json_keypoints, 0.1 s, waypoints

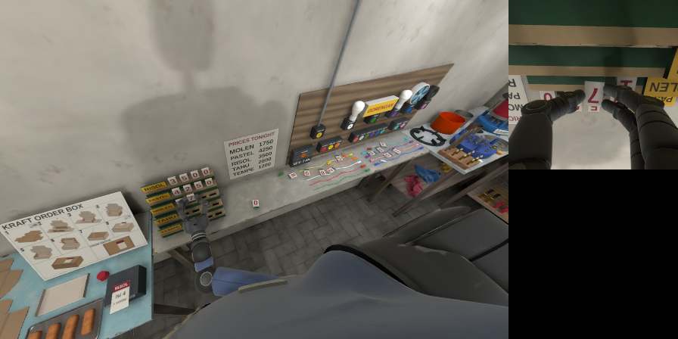R 646 103 157, 100 2 4, -2 100 5, 28, tips 0 -25 175, 15 26 177, -15 26 177. Base. Head -21 49. Camera 126 -31 885, 62 -23 -75, -36 -93 0
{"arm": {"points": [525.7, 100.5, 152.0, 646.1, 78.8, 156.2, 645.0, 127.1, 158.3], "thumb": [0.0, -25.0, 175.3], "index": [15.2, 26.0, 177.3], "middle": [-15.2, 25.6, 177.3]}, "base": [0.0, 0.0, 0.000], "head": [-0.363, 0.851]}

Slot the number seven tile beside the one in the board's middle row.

{"arm": {"points": [525.7, 101.2, 150.5, 645.9, 86.6, 155.2, 645.1, 120.8, 157.0], "thumb": [0.0, -13.1, 171.1], "index": [15.2, 15.3, 174.1], "middle": [-15.2, 15.4, 174.9]}, "base": [0.3, -0.2, -0.001], "head": [-0.359, 0.850]}
